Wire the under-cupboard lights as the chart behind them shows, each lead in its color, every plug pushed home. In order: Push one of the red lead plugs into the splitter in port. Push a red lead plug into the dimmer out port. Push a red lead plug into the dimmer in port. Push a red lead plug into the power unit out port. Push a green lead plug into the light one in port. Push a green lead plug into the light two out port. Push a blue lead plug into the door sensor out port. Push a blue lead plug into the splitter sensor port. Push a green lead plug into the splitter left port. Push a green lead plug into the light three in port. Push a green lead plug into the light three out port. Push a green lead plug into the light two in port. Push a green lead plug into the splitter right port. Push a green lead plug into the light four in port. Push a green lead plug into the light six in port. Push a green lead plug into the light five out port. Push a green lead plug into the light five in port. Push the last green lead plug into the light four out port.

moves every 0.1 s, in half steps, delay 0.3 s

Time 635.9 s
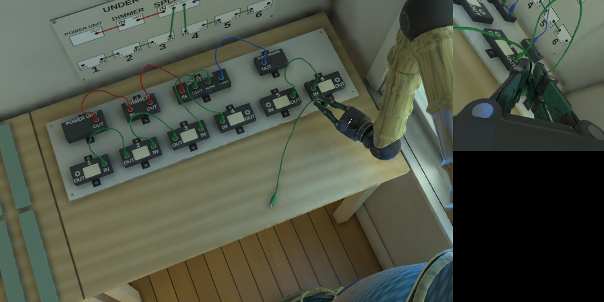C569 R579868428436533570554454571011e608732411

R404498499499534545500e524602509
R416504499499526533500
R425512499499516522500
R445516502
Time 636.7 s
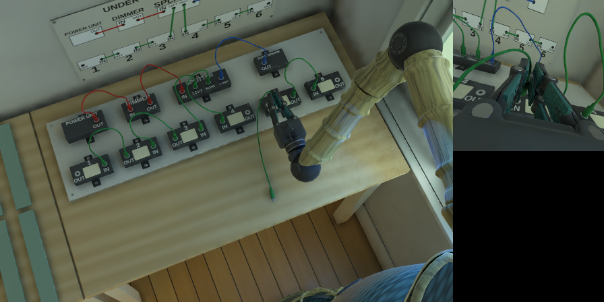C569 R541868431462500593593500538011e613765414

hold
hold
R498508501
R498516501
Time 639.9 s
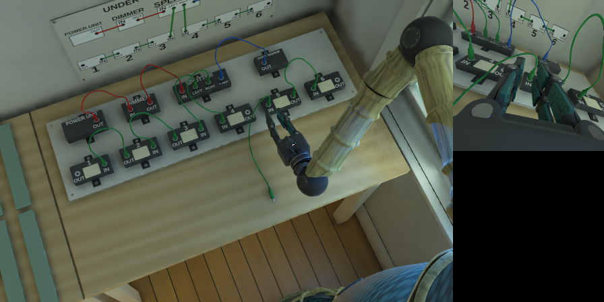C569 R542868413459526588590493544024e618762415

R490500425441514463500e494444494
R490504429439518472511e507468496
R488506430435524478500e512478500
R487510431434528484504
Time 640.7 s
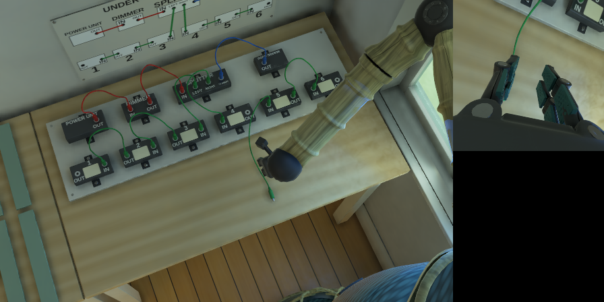C569 R539868380497595531592491538043e618738414

R494536483482508501500
R498530492
R500516496
hold
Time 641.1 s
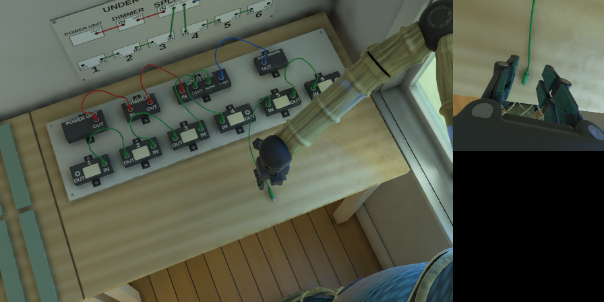C569 R537875371500600502596500527043e623746415

hold
hold
R503516498500496500478
R508530498500494500500
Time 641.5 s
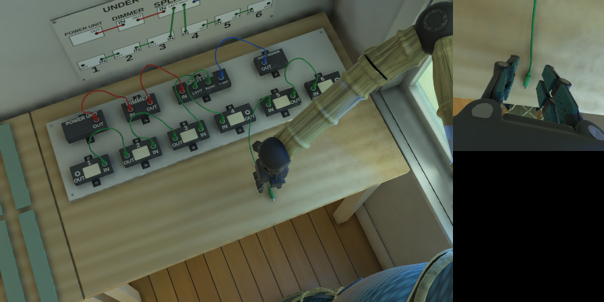C569 R537878371500600500597500526043e622749415

R506530499500496500500
R502522499
R499516498
R499514498
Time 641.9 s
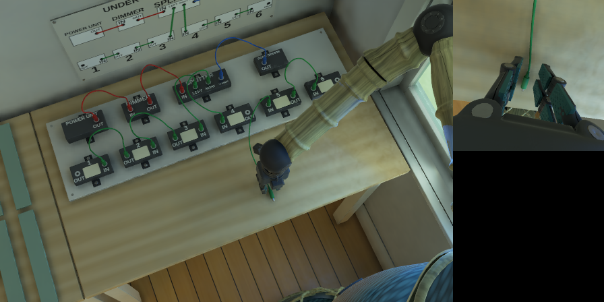C569 R538882370500600500596500528031e622751415

R499510498
R500506500500500500480
R500504500
hold
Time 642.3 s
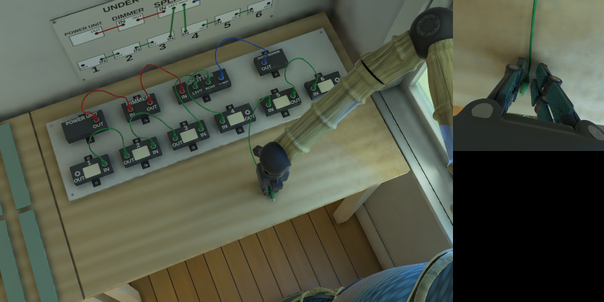C569 R538886370500600500596500529021e621754415

hold
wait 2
R498478504
R496454512507500503500
R492440530524498509500
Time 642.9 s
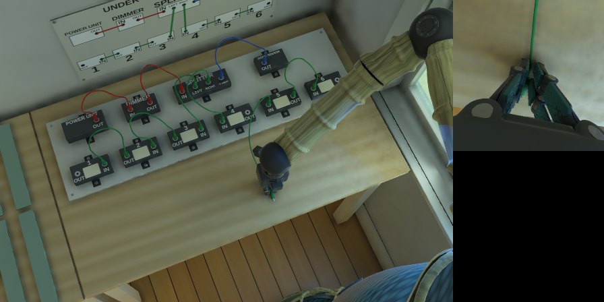C569 R538887370500600500596500529011e620755415

R488438547543496514500e503456498
R485446560557498517500e491474496
R485458568565498522500e485492498
R484468570567496523500e478512499
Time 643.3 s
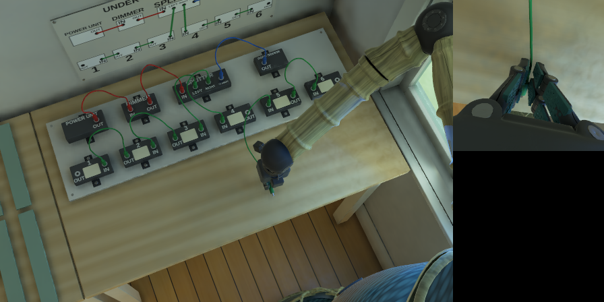C569 R537880372498600505596501529011e622748415

R481472570570496523500e464526498
R481478570570498523500
R480480571570498523500
R481486572568498524500
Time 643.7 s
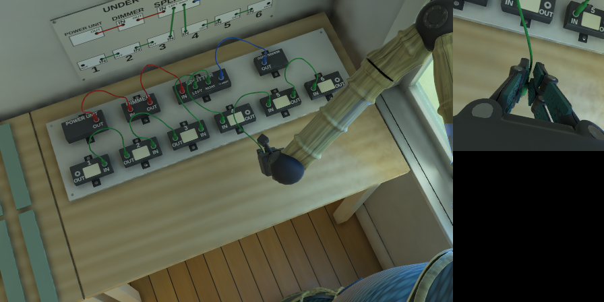C569 R534869386483588545595502532011e620745415

R482490574567498523500
R482498571563496520500
R480506568556496520500e442554486
R482516562542498515500
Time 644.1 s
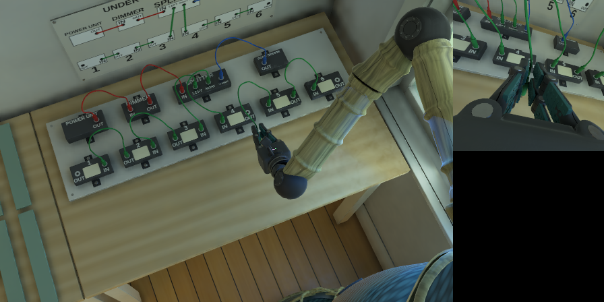C569 R530864402469552580594502535011e611754414

R485522553526500508500
R490526538511500503500
R494524525503500501500
R497514511
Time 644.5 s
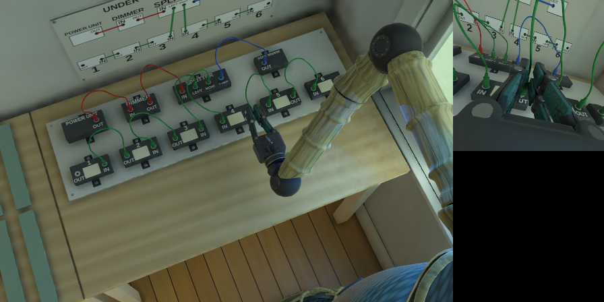C569 R525865419462505592593501538011e600765411

hold
hold
hold
R499508498
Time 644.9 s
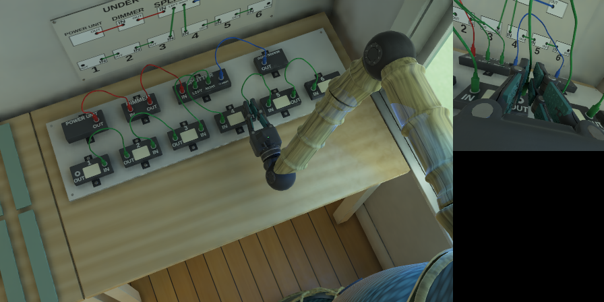C569 R523869425462500593593501538011e599770411

R499516498
R499520498
R500518500
R500522500
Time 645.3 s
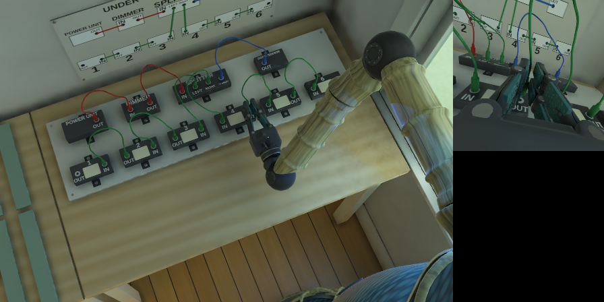C569 R523870425462500593593500538011e599770411

R500526500
R500524500
hold
R500512500
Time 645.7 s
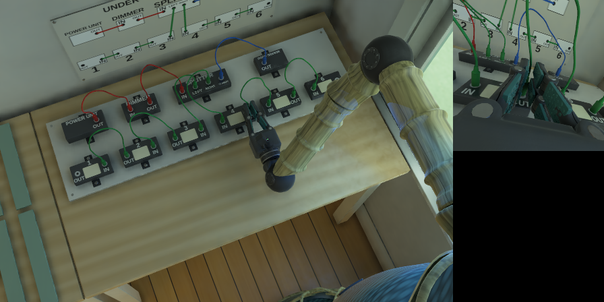C569 R523873425463499593593500538011e598773410

R500504500
R500502500
R500502500
hold
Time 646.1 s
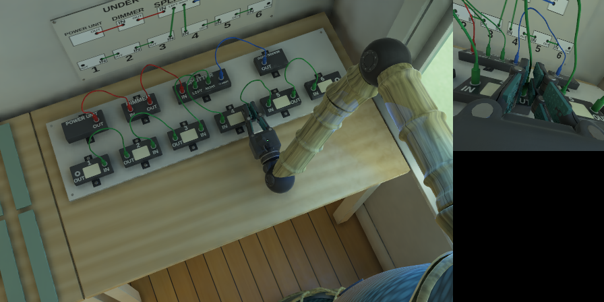C569 R523874425463498593593500537011e597775410

hold
R500502500499500498513
hold
hold
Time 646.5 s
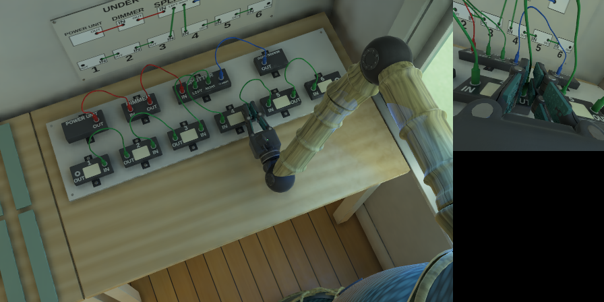C569 R523874425462499593593500538011e598774410

hold
hold
R500500496
R504500491e495498499
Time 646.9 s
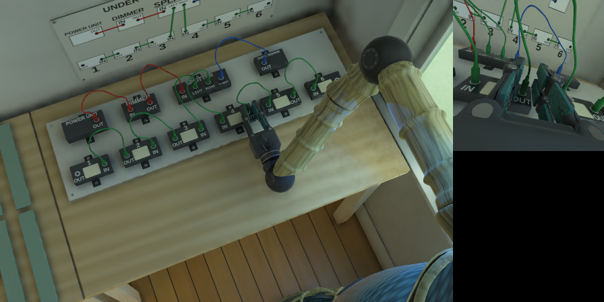C569 R523874425462500593593500538024e598774410

R506500482e495500499
R506494480e500500500
R506486482e501490502
R510478470495500499500
R522472440488500496500
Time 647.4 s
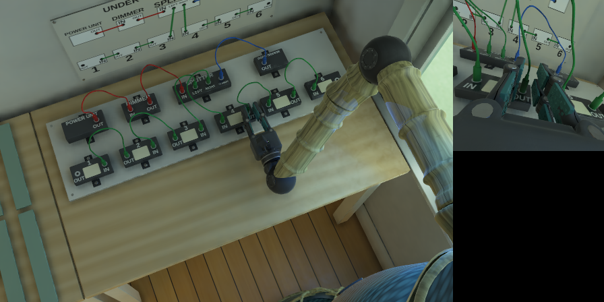C569 R524874423462500593593500538024e597773410

R530470419481500492540
R531474416476500491540e519468508
R527480425479500492540
R522484435484500493540
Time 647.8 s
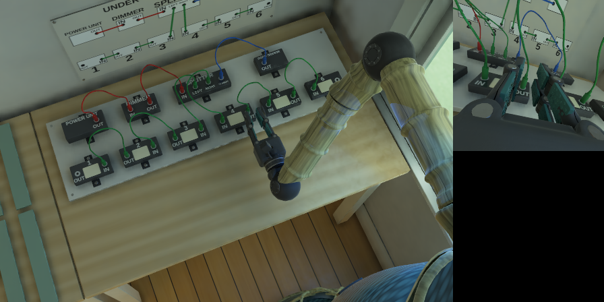C569 R527870415462505592593500538024e599770411

R518486452491500496540
R513490467495500499533
R506494480
R502498492
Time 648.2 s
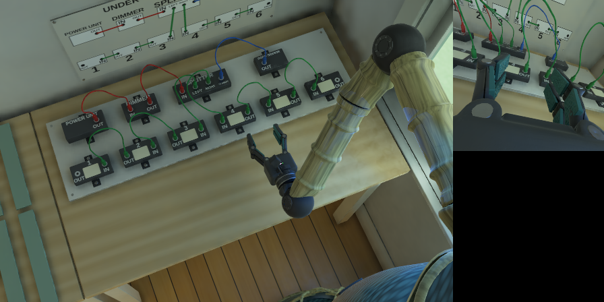C569 R533865398463522590592500538080e603765412

hold
hold
hold
hold
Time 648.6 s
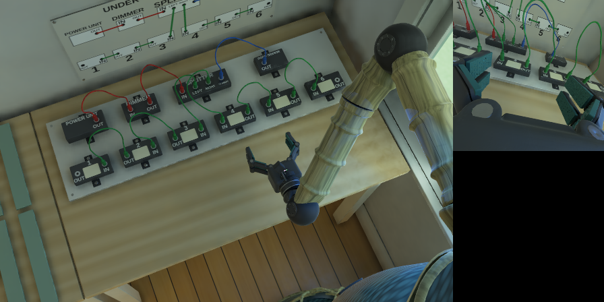C569 R535863394463524590592501538112e604765412

hold
hold
hold
hold
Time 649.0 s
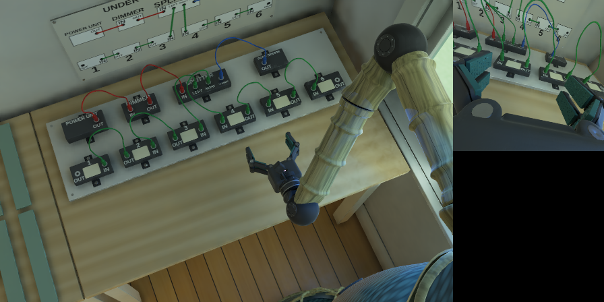C569 R535863394463524590592501538112e604765412

hold
hold
hold
hold
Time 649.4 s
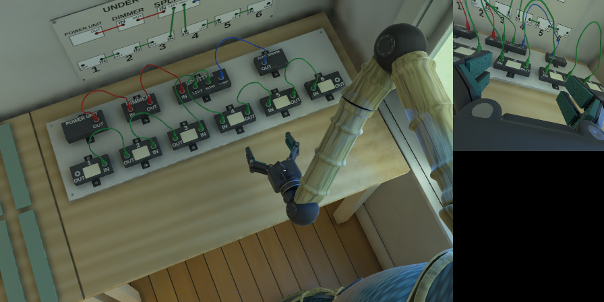C569 R535863394463524590592501538112e604765412

done
